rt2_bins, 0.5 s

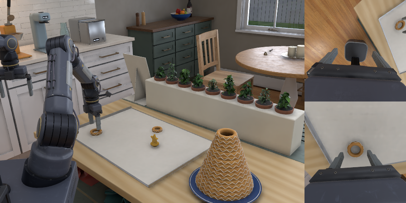R 548 -255 51, 0 0 -100, -87 -50 0, 74. L 443 50 275, 0 0 -100, 0 -100 0, 110. Base. Camera -877 -462 728, 93 -5 -37, -8 -100 -4

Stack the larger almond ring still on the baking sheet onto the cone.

0 128 127 104 128 128 128 83 128 128 128 128 128 128 0 128 128 128
